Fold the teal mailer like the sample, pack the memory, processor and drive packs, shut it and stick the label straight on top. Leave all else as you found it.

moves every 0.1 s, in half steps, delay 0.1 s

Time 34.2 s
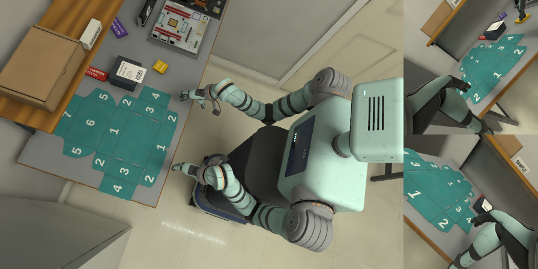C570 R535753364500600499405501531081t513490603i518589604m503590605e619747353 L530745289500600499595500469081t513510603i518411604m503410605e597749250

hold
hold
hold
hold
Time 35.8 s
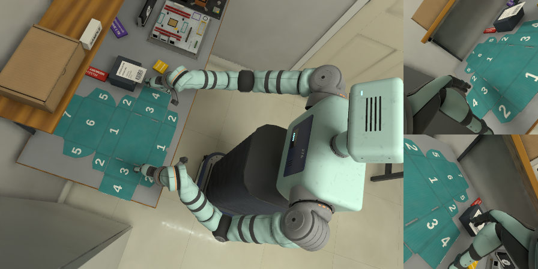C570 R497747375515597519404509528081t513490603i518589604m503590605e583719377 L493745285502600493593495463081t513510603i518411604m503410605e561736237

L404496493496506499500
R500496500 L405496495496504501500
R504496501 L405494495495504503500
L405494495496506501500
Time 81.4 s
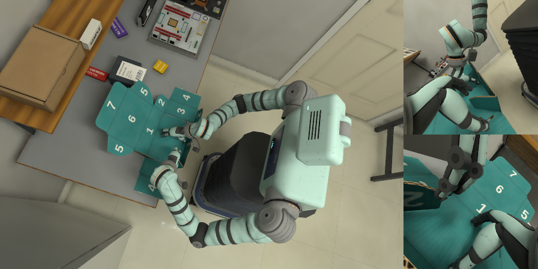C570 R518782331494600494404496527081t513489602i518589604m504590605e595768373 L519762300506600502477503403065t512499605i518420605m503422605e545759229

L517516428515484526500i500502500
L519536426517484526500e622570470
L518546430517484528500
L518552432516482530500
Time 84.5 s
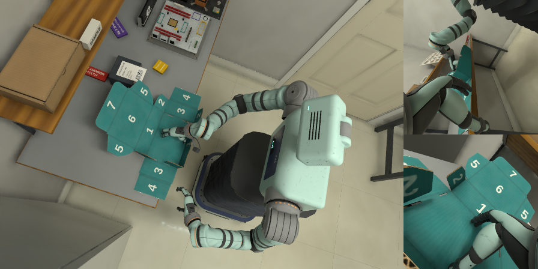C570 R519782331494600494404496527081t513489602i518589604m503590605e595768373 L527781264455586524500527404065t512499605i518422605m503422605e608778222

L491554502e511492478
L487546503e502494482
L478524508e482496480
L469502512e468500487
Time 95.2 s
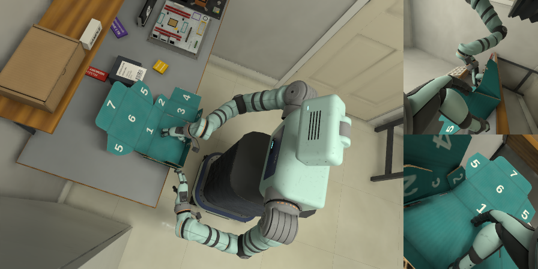C570 R518782331495600494404496527081t513489602i518588604m503589604e595768373 L522769282467572560490561421065t512499605i518422605m503422605e595777217

Rt500518502i500487500m500486501 L532464492498498498500m500487500e518494481
Rt500518502i500495500m500486501 L517460516498490491500i500495499m501495500e498500498
R499516504t500516501i500496500m500487501 L498462542495480485500i500498499e478508520
R499500506m500488500e497494514 L482470558493474482500m500502500
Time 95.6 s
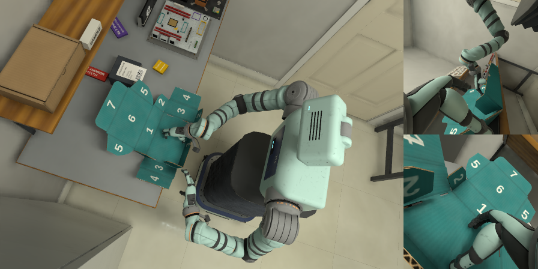C570 R519782331495600494404497527070t513494604i518572605m503581605e595768373 L528762281466574558494560420081t512510604i518412605m503409605e598776214

R502480513500498502500m500495500e496492520 L473478564494470480500
R516470542499486504500t500507500m500495500e516492552 L473480564494470480500
R534470572497472505500t500506500i500495500 L477478561493470482500e446504554
R543476588495468503500t501520498i500486499m500492499 L485482552491470482500e448498543
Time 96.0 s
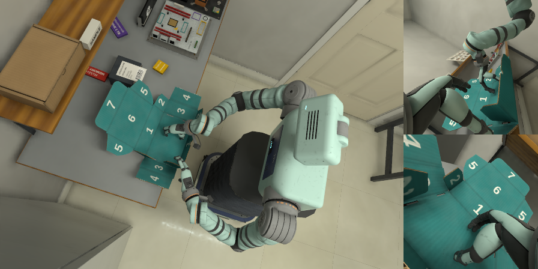C570 R519779335495600493403496522051t513507604i518570605m503572605e595767379 L522757294467582547521555419081t512510603i518411604m503410605e589778225

R542482592494466501500t500505500i500497500m500499500 L487490544492470480500e452494535
R542484592494464501500t500496500i500505500 L487496536494470480500e459494532
R539484592494464501500 L488502528494470480500e461494529
R529478588494466501500t500494500 L489504524493470482500e459490522
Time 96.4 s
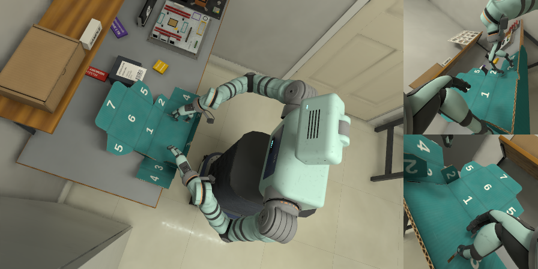C570 R529775355495599488400495496039t513515604i518565605m503568605e609760402 L519755304470589535547545424081t512510603i518411604m503410605e578778233

R519470579496466501500 L489506522491470482500e457486522
R500458569495466503500 L491508523492470480500e463488531
R481450562493466503500 L493512523494470480500e467488534
R470452557496464501500e466462518 L494518527494470480500e466486528
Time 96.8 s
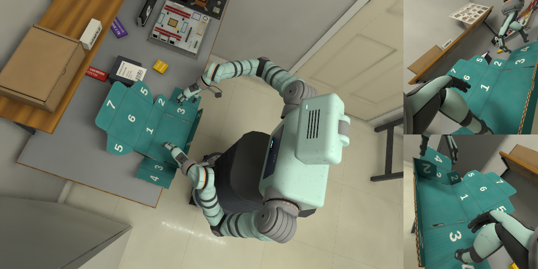C570 R532768373498599483405493470047t513509604i518570605m503569605e619749416 L516757309477595523569532435081t512510603i518411604m503410605e569775239

R461462553496464501500e452470505 L496528532494470480500e466484528
R445490550496466501500e435482489 L499546543494470480500e469484524
R429516547496466501500 L505562554494470480500e467482524
R422530543496466501500 L508570559494470480500e466478528
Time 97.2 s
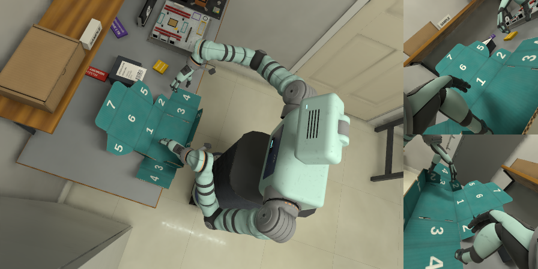C570 R520762387503598478418490443048t513509604i518570605m503569605e604742415 L516767319489599512588515455081t512510603i518411604m503410605e560771247

R423536539495468503500 L508566553493474482500e469478530
R444542523500478502500 L506538530496484489500e480486520
R470548508502488500500 L505510507
R485548501
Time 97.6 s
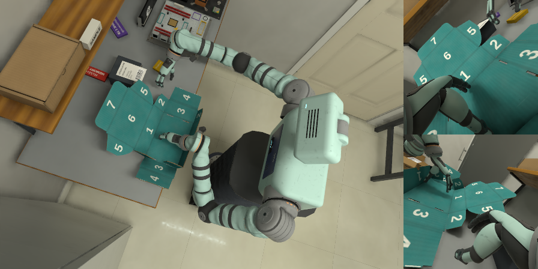C570 R506771395507597475431486428048t513509604i518570605m503569605e587738407 L517779328498600507595504469081t512510603i518411604m503410605e556768252

R493542496
R499526496 L500496498
hold
R502500498
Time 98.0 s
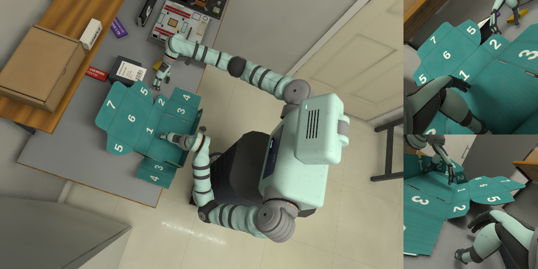C570 R504779395507597476432487428048t513509604i518570605m503569605e585739404 L517779328498600507595504469081t512510603i518411604m503410605e556768251

hold
hold
hold
R501494496 L503498496
L503496496
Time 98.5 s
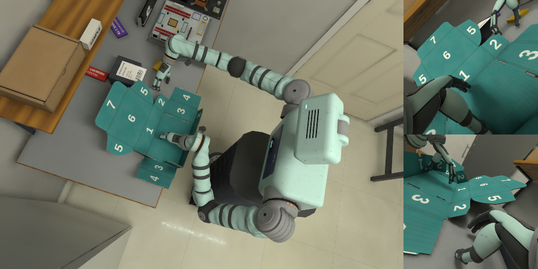C570 R504779395507597476432487428048t513509604i518570605m503569605e585740404 L517779328498600507595504469081t512510603i518411604m503410605e556768251

R501496496 L501496496
hold
hold
hold
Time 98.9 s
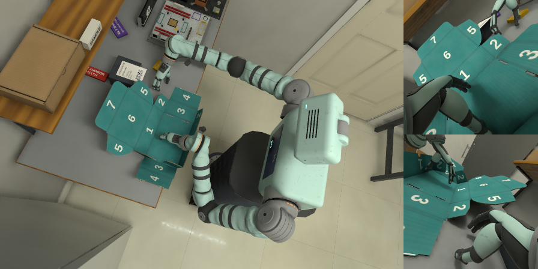C570 R504779395507597476432487428048t513509604i518570605m503569605e585739404 L517779327498600507595504469081t512510603i518411604m503410605e556768251

R496500481 L500510498e488494487
R489506463500502500500 L500524498e486492481
R488504459 L501524496
R498498461 L501518496
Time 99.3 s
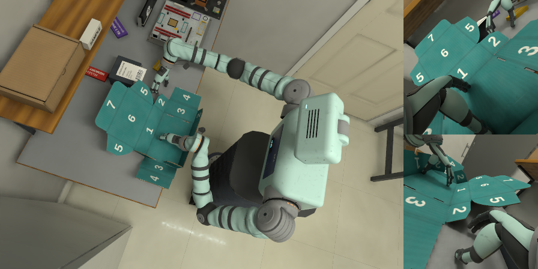C570 R502780390507597476432487428048t513509604i518570605m503569605e584740402 L517782327498600507595504469081t513511603i518411604m503410605e555767249

R527484467
R554474474500500502500 L503514496500502500500m500500501
R566478479500500502500 L502514498
R566488479500500502500
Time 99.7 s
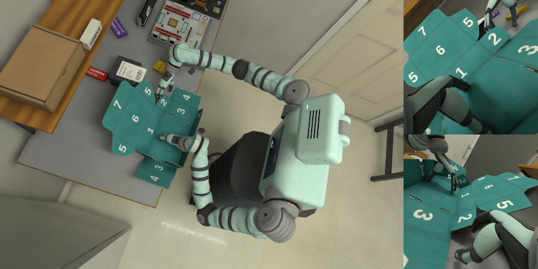C570 R510777383505597476431486428048t513509604i517570605m503569605e591745405 L517782327498600508595504469081t513511603i518411604m503410605e554767249

R557494473504500503500
R546496466505500505500i501499500
R535498458509500506500 Lm501500501
R526498450515502507500
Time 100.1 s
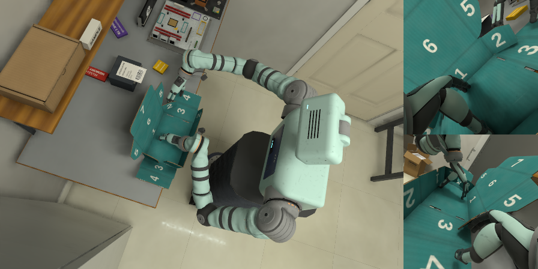C570 R521776377502598480431487429048t513509604i518570605m503569605e604750410 L517782327498600507595504469081t513511603i518411604m503410605e554767249

R515496446516502509500
R503494444516500509500 Lt500498500
R489494445512500511500 Lm501500501
R478496449510502510500
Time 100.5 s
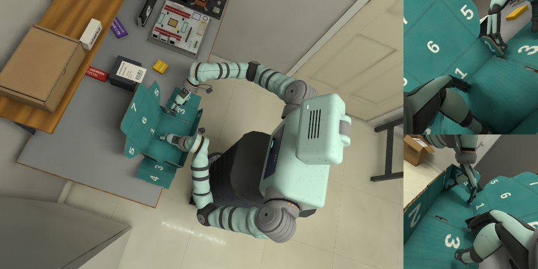C570 R523776366494600492431491428048t513509604i518569605m503569605e607753409 L517782327498600507595504469081t513511603i518411604m503410605e554767249

R470500455510502510500e471516470 Lt501497501
R465504462509500508500i499500500e470514467
R465510472507500506500e471510470 Lm502500501
R467512481505500505500
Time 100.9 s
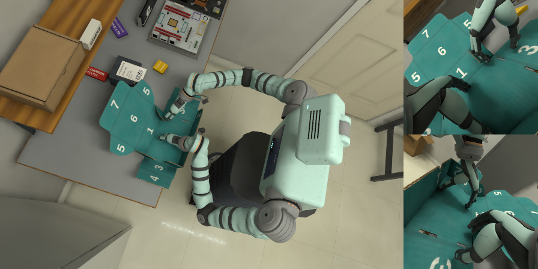C570 R516777357488599499431491428047t513509604i518569605m503569605e601756402 L517782327498600507595504469081t513512603i518411604m503410605e554767249

R480508490 Lt500496501
hold
Rm500502500
Rm500502501 Lt500495501m501500501
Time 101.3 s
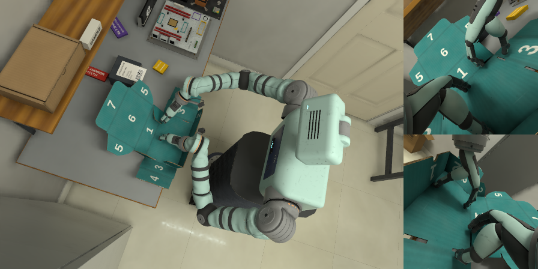C570 R513778355486599501431491428047t513509604i517569605m503569605e598756399 L517782327498600507595504469081t513511603i518411604m504410605e554767249

Lt500495501
Lt500494501
R498500500 Lt500494501
R496502501 Lt500494501
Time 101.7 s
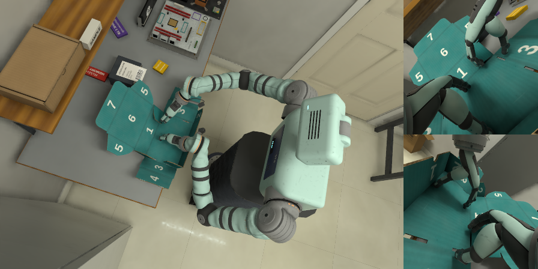C570 R513778355486599501431491428048t513509604i517569605m503570606e598757399 L517782327498600507595504469081t513510603i518411604m504409605e554767249

hold
Lt500495500
Lt500496500m501502501
Rm500500499
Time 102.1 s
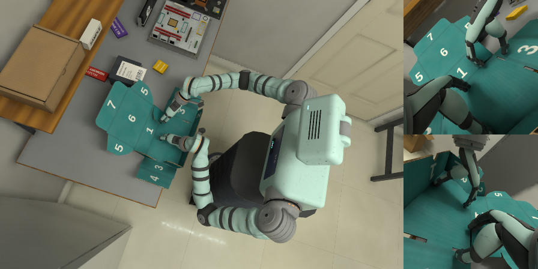C570 R513779355486599501431491428048t513509604i517569605m504570606e598757399 L517782327498600507595504469081t513510603i518411604m504409605e554767249

hold
hold
R506476501500496498500 Lt499495501m500503500
R512454502501494496500
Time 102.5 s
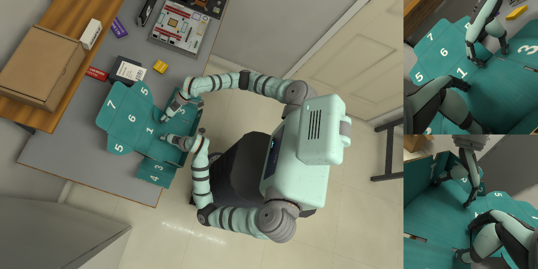C570 R513777356486599501432491427048t513509604i517569605m504570605e597755400 L517782327498600507595504469081t513511602i518411604m504409605e554767249

R514448503499494494500
R518444504499492494500 Lm501503501
R527440506499490496500
R539442508500488498500
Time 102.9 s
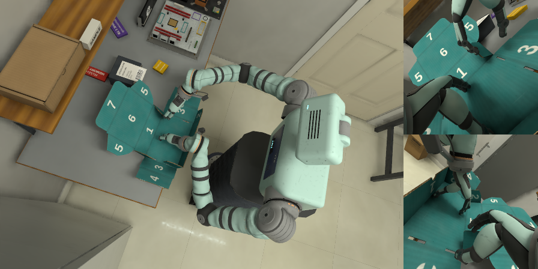C570 R517766356489599500436493424048t513509604i517569605m504570605e596750404 L517782327498600507595504469081t513511602i518411604m503410605e554767249

R565468513505482505500e542492533
R588494520506478511500m500499500e577514532
R597508524507478516500 Lm501504502
R599512524509478516500
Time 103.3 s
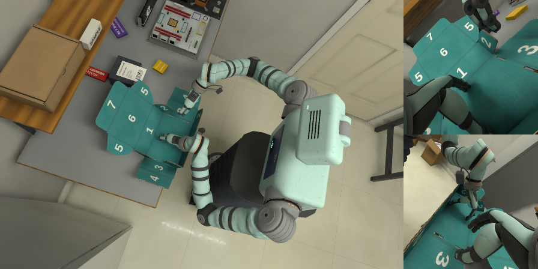C570 R533761360483598502447492415048t513509604i517569605m504570605e605748412 L517782327498600507595504469081t513511602i518411604m503409605e554767249

R598512522509478514500
R596514521507478514500e610510510
R580524520505480513500
R560536516506484509500
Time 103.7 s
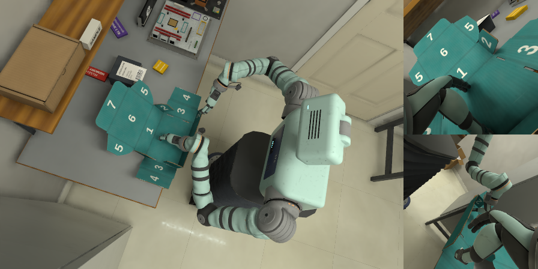C570 R553764366470595504463492408048t513509604i517569605m504569605e629750416 L517782327498600507595504469081t513511602i518411604m503409605e554767249

R529546510
R501554504502498500500 Lm501505501
R489556502e513534468
R492552500
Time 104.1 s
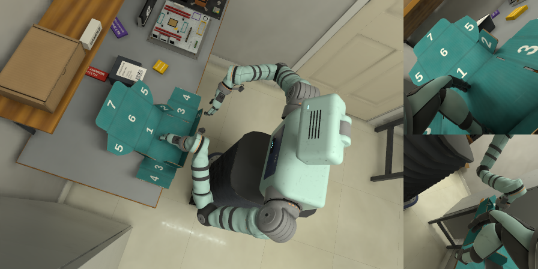C570 R558777368466594504468493406048t513509604i517569605m504569605e643757410 L517782327498600507595504469081t513511602i518411604m503410605e554767249

R496530499
R498508500 Lm502505502
hold
Lm502506502
hold
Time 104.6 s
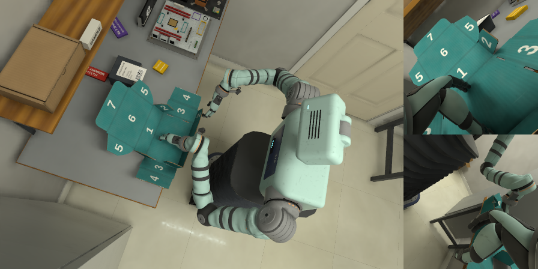C570 R558781368467594504468493406048t513509604i517569605m504569605e644759408 L517782327498600507595504469081t513511602i518411604m504410605e554767249

hold
hold
Lm501506501
hold
hold
hold
hold
Lm501507501
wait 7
Lm501507502
hold
hold
R483494505 Lm501508502
R465490511
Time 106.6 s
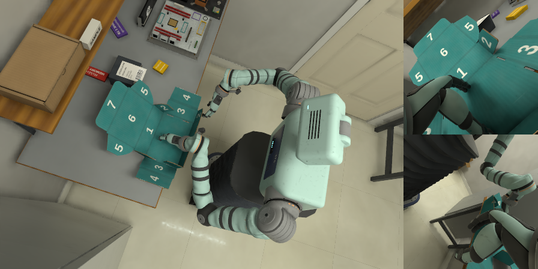C570 R557781368467594504468493406048t513509604i517569605m504569605e644759408 L517782327498600507595504469081t513511602i518411604m503410605e554767249

R458488516499500496500
R456488518497500493500
R452490513498500491500e445492507
R450492506496500491500
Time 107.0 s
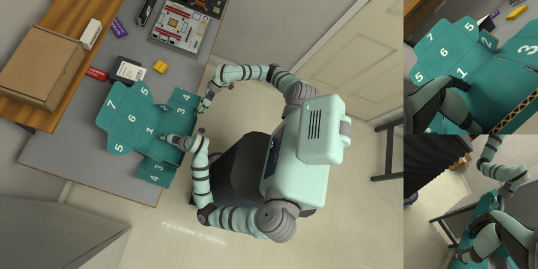C570 R548779372470595503468493406048t513509604i517569605m504569605e634757411 L517782327498600507595504469081t513511602i518411604m503410605e554767249

R450492496493498484500 Lm502508502
R450490486490498478500m499501501
R451492472489498473500
R456494456491498474500
